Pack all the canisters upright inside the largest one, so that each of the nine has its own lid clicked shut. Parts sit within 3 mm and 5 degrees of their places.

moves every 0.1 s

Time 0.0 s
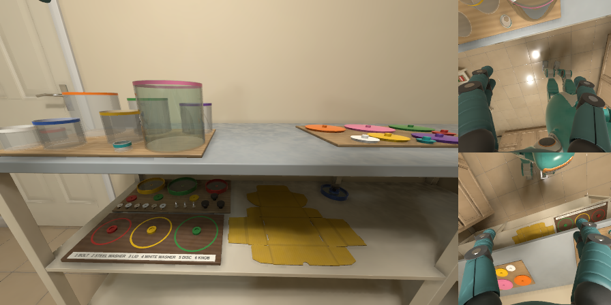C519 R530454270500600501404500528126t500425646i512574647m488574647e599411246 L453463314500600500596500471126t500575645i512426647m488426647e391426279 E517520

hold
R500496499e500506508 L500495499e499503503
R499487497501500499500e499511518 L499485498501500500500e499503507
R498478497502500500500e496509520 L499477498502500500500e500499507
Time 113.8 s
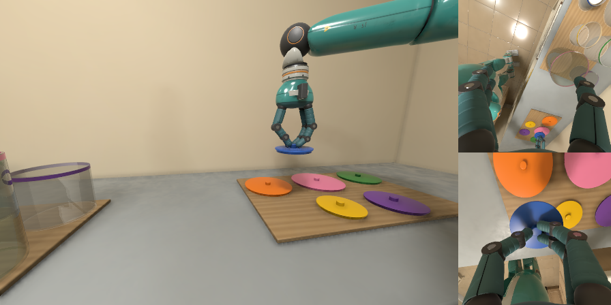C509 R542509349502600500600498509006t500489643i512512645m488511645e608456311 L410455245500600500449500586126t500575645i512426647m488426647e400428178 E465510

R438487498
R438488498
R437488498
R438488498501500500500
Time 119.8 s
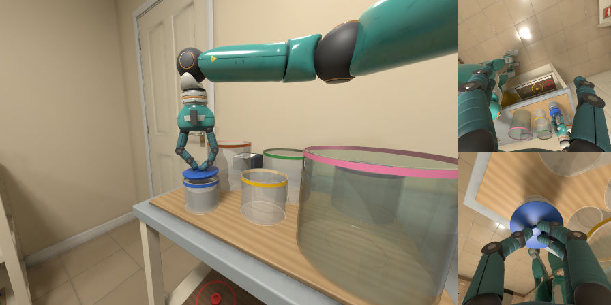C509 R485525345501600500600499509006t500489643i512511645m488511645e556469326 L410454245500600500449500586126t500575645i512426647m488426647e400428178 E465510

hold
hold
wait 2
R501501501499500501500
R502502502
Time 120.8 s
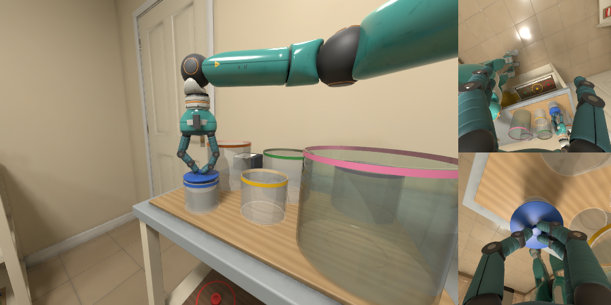C509 R485527346499600499600501509006t500489643i512511645m488511645e558470326 L410454245500600500449500586126t500575645i512426647m488426647e400428178 E465510

R500506500
R500506500
R500506499
R500508499
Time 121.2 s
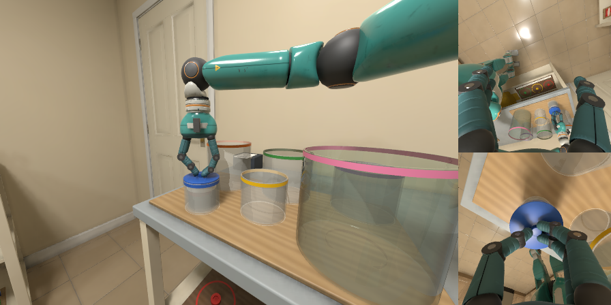C509 R485528346499600499600501509006t500489643i512511645m488511645e558471326 L410454245500600500449500586126t500575645i512426647m488426647e400428178 E465510

R500510500
R500512500499500499500
R500513500i500487495m500487495
hold
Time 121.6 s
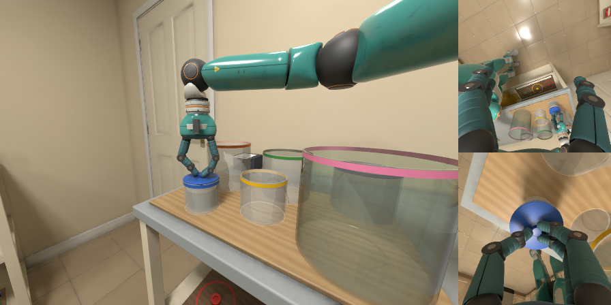C509 R485529346499600499600501509006t500489643i512512644m488511645e557472327 L410455245500600500449500586126t500575645i512426647m488426647e400428179 E465510

R501513500
hold
hold
R500508499
R500504499
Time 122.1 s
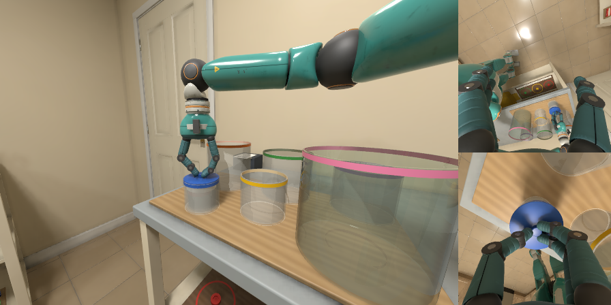C509 R485529346499600499600501508005t500489643i512512644m488511645e557472327 L410455245500600500449500586126t500575645i512426647m488426647e400428179 E465510

R500501500
R500499499
R500499499
R500499500
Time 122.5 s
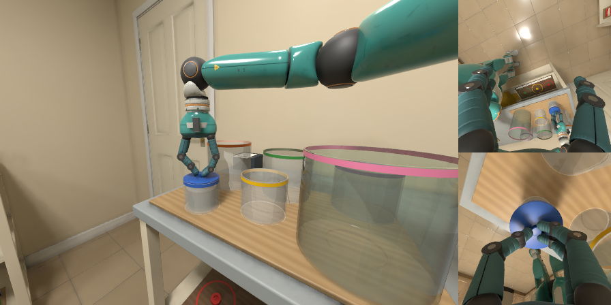C509 R485528345499600499600501509005t500489643i512511645m488511645e557471326 L410454245500600500449500586126t500575645i512426647m488426647e400428178 E465510

hold
hold
Rt500512494i500490496m500490496
Rt500504498i500497499m500497499
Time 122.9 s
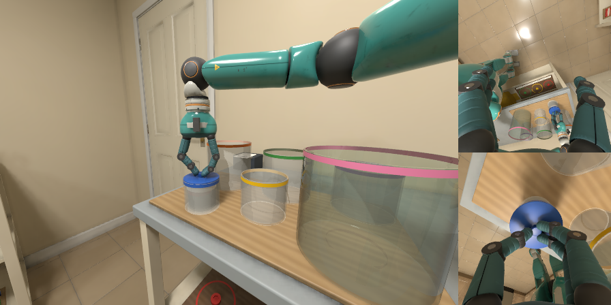C509 R485528346499600499600501509006t500489643i512511645m488511645e558471326 L410454245500600500449500586126t500575645i512426647m488426647e400428178 E465510

Rt500499500i500501500m500501500
Rt500498500i500502500m500502500
Rt500497500i500503500m500503500
hold
hold
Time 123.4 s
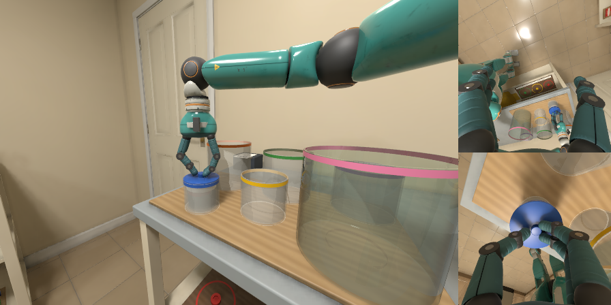C509 R485528346499600499600501509013t500485644i512515646m488515646e558471326 L410454245500600500449500586126t500575645i512426647m488426647e400428178 E465510

Rt500501500
Rt500499501i500502500m500502500
R500498500t500497501i500503500m500503500
R500496500t500496502i500503501m500503501
R500495500m500503501
R500497500t500498501i500502501
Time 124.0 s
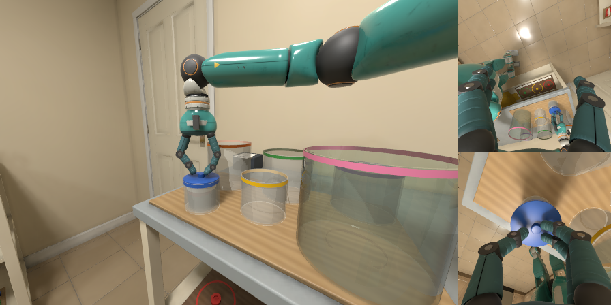C509 R485527346499600498600501509019t500481645i512518646m488518646e557470326 L410454245500600500449500586126t500575645i512426647m488426647e400428178 E465510

R500498500
Rt500499500
hold
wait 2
R500501500500500499500
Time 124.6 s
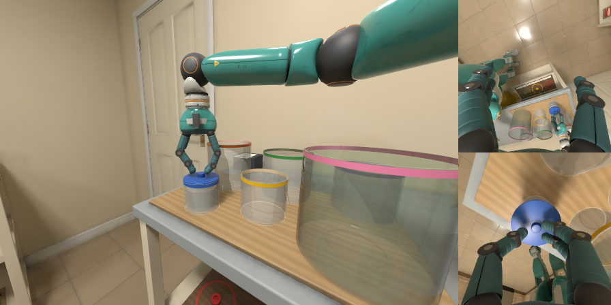C509 R485526346499600498600501509022t500480646i512519647m488519647e557470326 L410454245500600500449500586126t500575645i512426647m488426647e400428178 E465510

R500502500501500498500
R500503500502500498500
R500503500
R500503499
